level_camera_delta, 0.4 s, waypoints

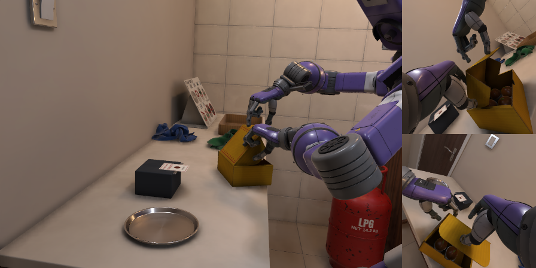R 197 210 1088, -20 98 -7, -92 -21 -33, 31, tips 15 15 124, 15 78 126, 6 43 74, -10 40 66. L 171 278 1016, -44 77 46, 52 64 -56, 25, tips 15 -19 125, 15 -74 125, 7 -44 74, -10 -40 66. Base. Camera 399, 1 22 97, 100 -5 0

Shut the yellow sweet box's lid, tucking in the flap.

R500501500500500499501t500500500i500500500m500500500r500500500 L499500500500500500499t500500500i500500500m500500500r500500500 B500500500
